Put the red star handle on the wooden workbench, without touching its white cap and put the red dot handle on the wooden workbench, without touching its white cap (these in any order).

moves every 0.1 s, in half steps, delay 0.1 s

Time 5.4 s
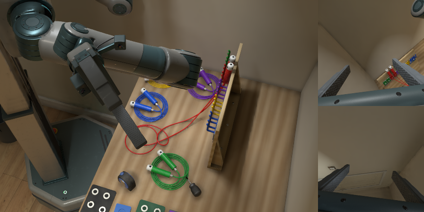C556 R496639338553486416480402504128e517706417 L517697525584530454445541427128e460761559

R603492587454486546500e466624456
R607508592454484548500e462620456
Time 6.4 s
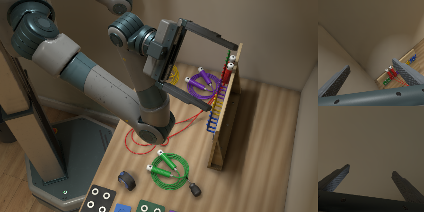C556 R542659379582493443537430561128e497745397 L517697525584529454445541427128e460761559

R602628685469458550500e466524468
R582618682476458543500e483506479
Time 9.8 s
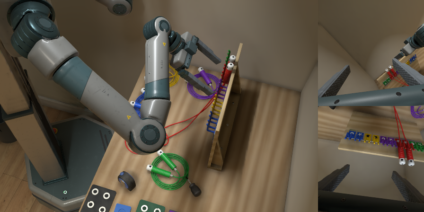C556 R551755454574565482525498597128e493741388 L517697525584529454445541427128e460761559

hold
hold
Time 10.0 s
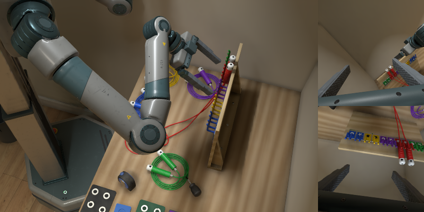C556 R551755454574565482525498597128e493741388 L517697525584529454445541427128e460761559

R497508520498498502460
R500524542498498502460
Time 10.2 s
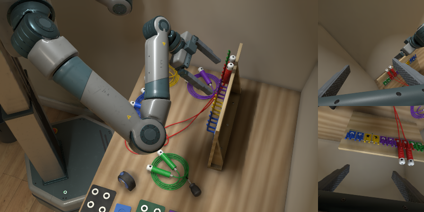C556 R551755455574565482525498597123e493741388 L517697525584529454445541427128e460761559

R503542566498496504460
R506554584498494504460
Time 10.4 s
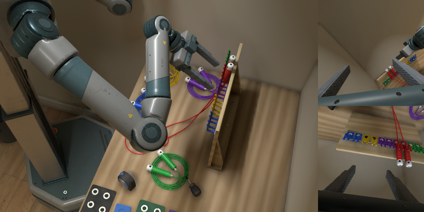C556 R551758459573566482524499597083e495744393 L517697525584530454445541427128e460761559

R505560594500494506460e518538575
R505564600500492506474e516538577
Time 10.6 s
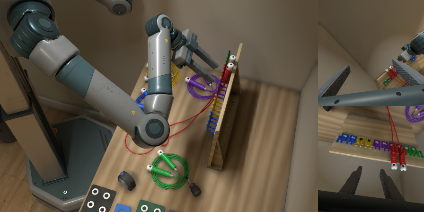C556 R552763466572567483523500597043e496747398 L518697525584530454445541427128e460761559

R505564600500492506500e514536579
R505564596498492504500e510536578
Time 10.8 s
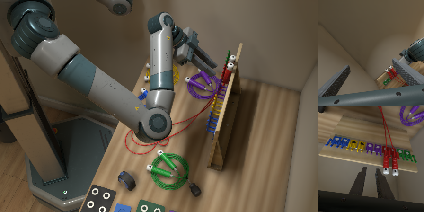C556 R553768474571568485521500598028e497750405 L518697525584530454445541427128e460761559

R502552580498494504500e507528566
R501538560
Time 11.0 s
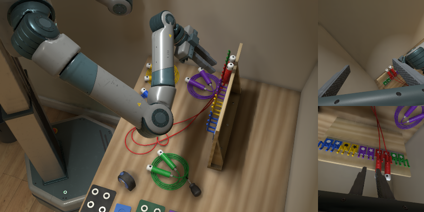C556 R553773481571569486519501598028e498752411 L517697525584530454445541427128e460761559

R500520536
hold
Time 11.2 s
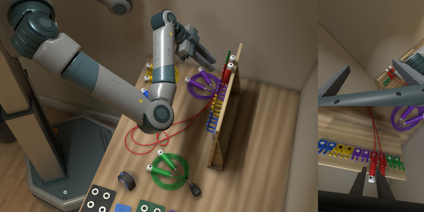C556 R554776485570570486519501598028e499754414 L518697525584529454445541427128e460761559

R496502506502498500500
hold
